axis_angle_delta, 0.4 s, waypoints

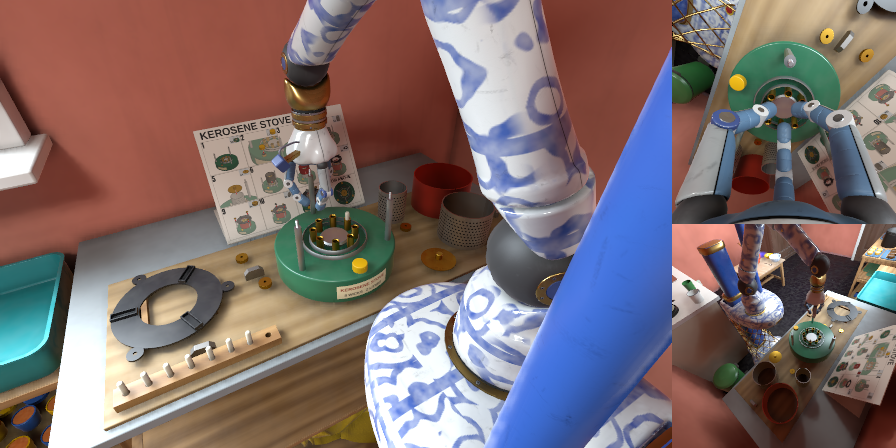R 445 107 1002, 0 0 -100, 100 4 0, 20, tips 0 -18 147, 16 9 146, -16 9 147. Base. Camera -107 336 1366, 73 -36 -58, -46 -89 -3

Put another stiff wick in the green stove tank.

position: -4.7 8.9 0.5; rotation: 0.01 -0.01 1.00 26.4; gripper: 2.1; thumb: 0.0 0.1 0.0; index: 0.0 0.0 0.0; middle: -0.1 0.0 0.0
base: 0.0 0.0 0.0
